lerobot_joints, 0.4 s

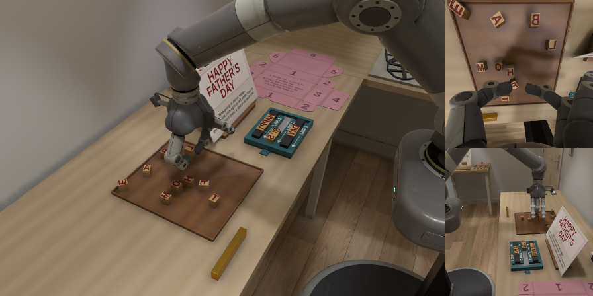R joints -43 44 -48 98 17 66 67, 619 68 91, -1 -5 -100, -22 -97 6, 23, tips 0 -25 158, 30 124 158, 0 22 160, -30 125 157. Torso joints 694. Camera 294 713 697, 28 -73 -63, -93 -36 0
{"j1.pos": -43.0, "j2.pos": 44.2, "j3.pos": -48.3, "j4.pos": 97.6, "j5.pos": 16.9, "j6.pos": 65.9, "j7.pos": 67.2, "grip.pos": 15, "thumb_x.pos": 0.0, "thumb_y.pos": -24.6, "thumb_z.pos": 158.0, "index_x.pos": 30.3, "index_y.pos": 123.6, "index_z.pos": 158.0, "middle_x.pos": 0.0, "middle_y.pos": 21.8, "middle_z.pos": 159.9, "ring_x.pos": -30.3, "ring_y.pos": 124.5, "ring_z.pos": 157.2, "t1.pos": 693.8}

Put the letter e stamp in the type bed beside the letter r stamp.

{"j1.pos": -39.4, "j2.pos": 59.1, "j3.pos": -50.7, "j4.pos": 71.3, "j5.pos": 18.4, "j6.pos": 83.9, "j7.pos": 92.3, "grip.pos": 15, "thumb_x.pos": 0.0, "thumb_y.pos": -24.6, "thumb_z.pos": 157.2, "index_x.pos": 30.3, "index_y.pos": 125.3, "index_z.pos": 156.1, "middle_x.pos": 0.0, "middle_y.pos": 21.9, "middle_z.pos": 159.8, "ring_x.pos": -30.3, "ring_y.pos": 123.9, "ring_z.pos": 157.5, "t1.pos": 693.8}
